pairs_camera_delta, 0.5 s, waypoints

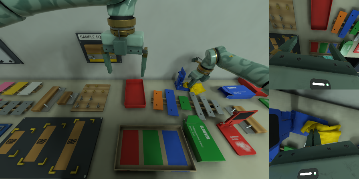R 361 -26 581, -7 62 78, 91 -28 31, 3. L -31 -67 324, 0 71 71, 99 11 -11, 110. Base. Camera 1237, 0 -71 -71

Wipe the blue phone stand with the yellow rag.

R: position x=+16 y=-10 z=+18 rotation rx=-0.6 ry=+0.0 rz=+0.1 grip=+2 | L: position x=+1 y=+0 z=+1 | base forward=+0 left=+0 turn_left=+0.0
